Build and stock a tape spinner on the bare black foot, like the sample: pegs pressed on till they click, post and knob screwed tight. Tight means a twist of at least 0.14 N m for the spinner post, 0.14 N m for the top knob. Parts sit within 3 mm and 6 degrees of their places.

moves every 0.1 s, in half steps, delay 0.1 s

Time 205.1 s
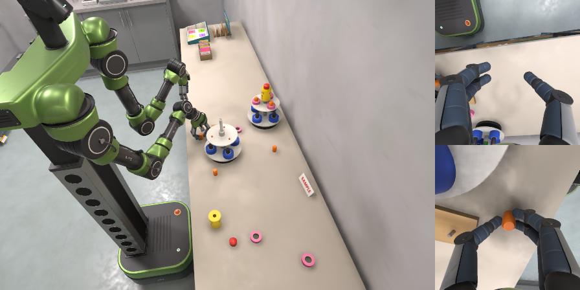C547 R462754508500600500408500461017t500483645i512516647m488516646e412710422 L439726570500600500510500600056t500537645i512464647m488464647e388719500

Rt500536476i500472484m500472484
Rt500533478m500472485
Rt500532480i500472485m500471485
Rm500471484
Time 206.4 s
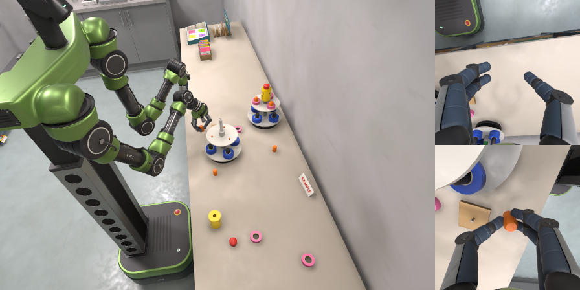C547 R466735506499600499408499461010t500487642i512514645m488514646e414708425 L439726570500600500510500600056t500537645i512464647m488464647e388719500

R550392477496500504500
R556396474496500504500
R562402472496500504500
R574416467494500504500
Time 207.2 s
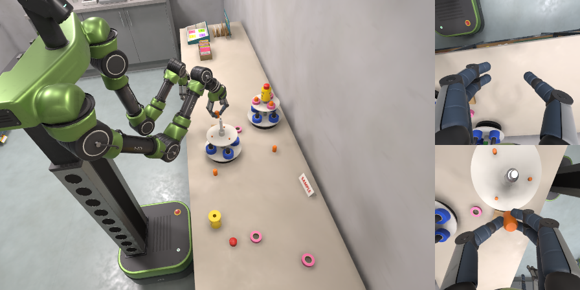C547 R490705496494600493408492461010t500487642i512514645m488514646e432696435 L439726570500600500510500600056t500537645i512464647m488464647e388719500

R527512484
R509512493
R502506496
hold
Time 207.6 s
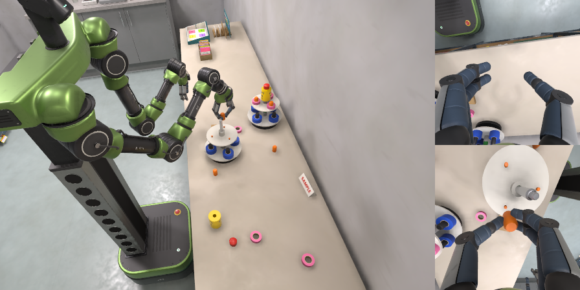C547 R495707494493600493408491461010t500487642i512514645m488514646e436695434 L439726569500600500510500600056t500537645i512464647m488464647e388719500

hold
Rt500530482
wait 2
R500520498498500506500
R504542500497500510500
R504554498497500510500
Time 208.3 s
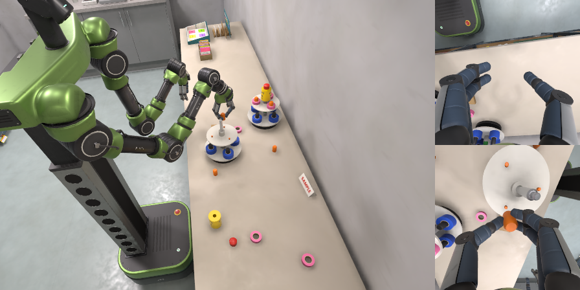C547 R495708494493599492408490461010t500487642i512514645m488514646e436695434 L439726570500600500510500600056t500537645i512464647m488464647e388719500

R502552498500500506500
R498548496
R498544496
R496540496
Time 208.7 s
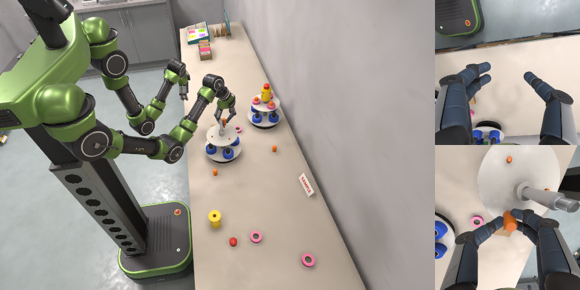C547 R496717494488599491409485461010t500487642i512514645m488514646e436696432 L439726570500600500510500600056t500537645i512464647m488464647e388719500

R498534496
R496530494 L498500498
Rt500532480i500472486m500472486
R498518496
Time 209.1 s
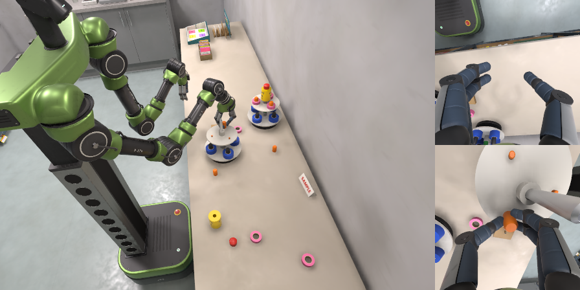C547 R496722494488599492409486461009t500487642i512513645m488514645e435697431 L438726569500600500510500600056t500537645i512464647m488464647e388719500

hold
hold
R496508496 L521500485500504500500
R498498496t500525486i500478490m500478490 L544504471500510500500
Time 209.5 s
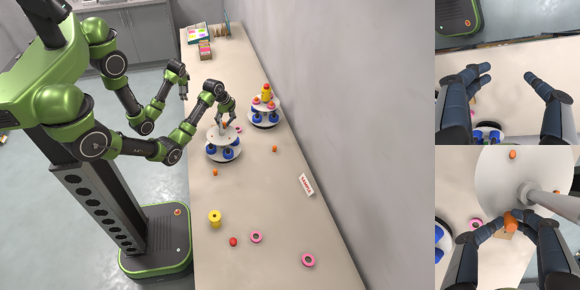C547 R496722494488599492409486462009t500488642i512514645m488515645e435697431 L439727569500600500510500600056t500537645i512464647m488464647e388719500

R498496496t500509496i500492497m500492497 L569510451500516500500
Rt500499500i500501500m500501500 L586512440500522500500
Rt500498500i500501500m500501500 L595514432500524498500
R496494496t500497500i500502500m500502500 L599514430500524498500
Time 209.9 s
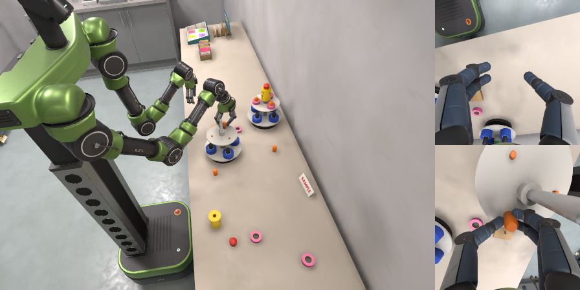C547 R496722494488599491409485462013t500486642i512516646m488517646e435697431 L452729561499600500520500598056t500537645i512464647m488464647e389719500

R496472498t500497500i500503500m500503500 L601514429500524498500
R494446498t500497500i500503500m500503500 L603514429500524498500
R476426492502496500500 L601516431498524498500
R453422487502492498500t500497501i500504500m500503500 L601514431498524500500
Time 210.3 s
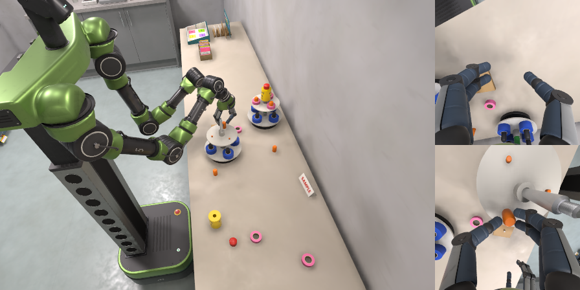C547 R496716493488599491409486461020t500482642i512519646m488520646e435696432 L470732549500600500535500594056t500537645i512464647m488464647e395718500

R423424479502488498500t500496502 L601514431498524500500
R404430472502484496500t500495502m500502500 L601514429500524498500
R403440455502486496500t500496502i500502501 L601514431500524498500
R414454438502492496500m500501500 L601516431500524498500
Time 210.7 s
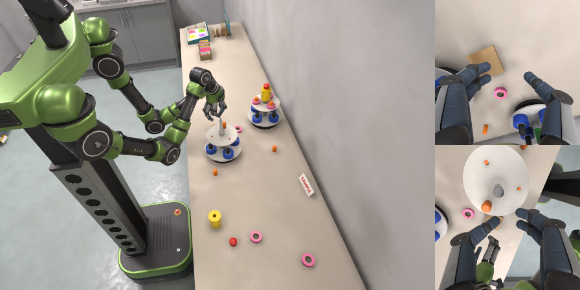C547 R482703490491599492412488454027t500478644i512522646m488522646e432698432 L489735536499600500548501588056t500537645i512464647m488464647e404716501

R448478414502504496500 L601518431500524498500
R481502395502516496500t500499500 L597524432500524498500
R510524378502526496500 L580536443500522498500
R523534373502530494500 L559546458498518498500
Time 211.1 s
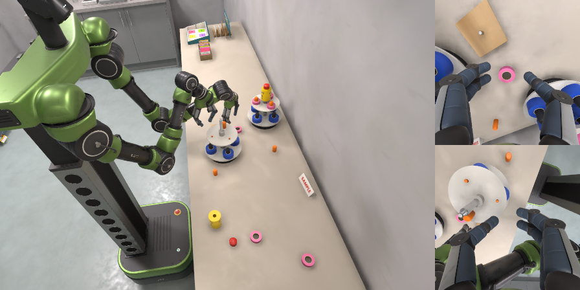C547 R474700475494600495410492457030t500476645i512523647m488523646e426704425 L507739525499600500561500579056t500537645i512464647m488464647e415713499

R526540373502530494500 L532546474498512498500
R524546377502528494500 L513538489
R521568395502524494500 L502522496
R515592419502516496500
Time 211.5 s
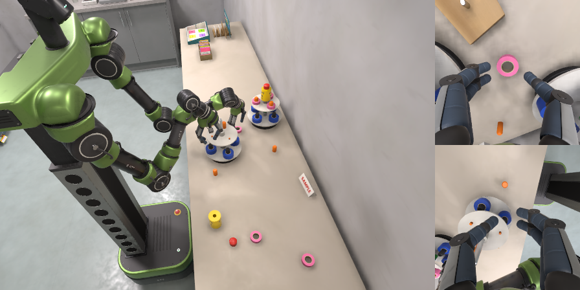C547 R479707453497600498403496474030t500476645i512523647m488523646e421712410 L513747520500600499566501575056t500537645i512464647m488464647e418712498

R509614451502508496500
R504624474
R501620490500498496500
R498606496500496496500
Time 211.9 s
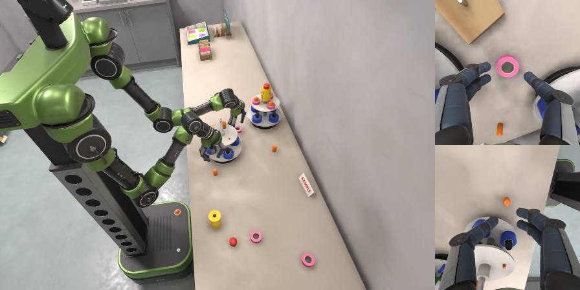C547 R481728444498600499402498479030t500476645i512523647m488523646e410717396 L513747520500600499566500575056t500537645i512464647m488464647e418712498

R498580500
R496554500
R498528500
hold
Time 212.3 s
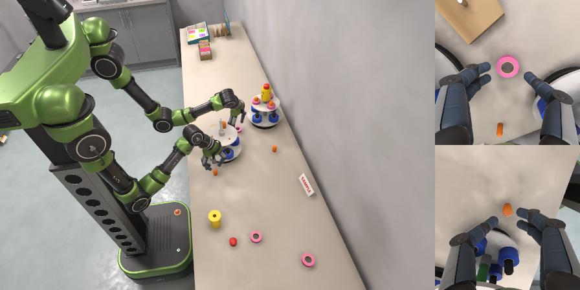C547 R481741444499600499403499478030t500476645i512523647m488523646e403719390 L513747520500600499566500575056t500537645i512464647m488464647e418712498

hold
hold
L498518500502502500500
L498538500t500496500i500504500m500505500
L498546500t500492500i500507500m500507500
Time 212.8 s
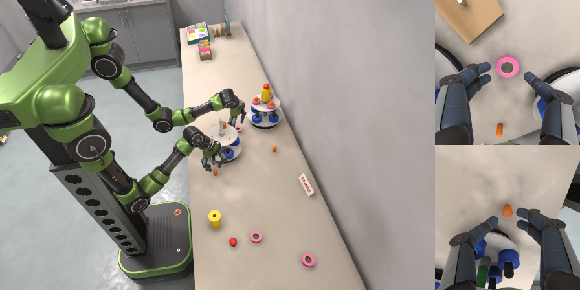C547 R481742444500600500403500478030t500476645i512523647m488523646e402719390 L513748520500600500566500575056t500537645i512464647m488464647e418712498

L498536500t500496499i500503499m500503499
L498520500t500498500i500503500m500503500
Lt500495500i500505500m500505500
Lt500496500
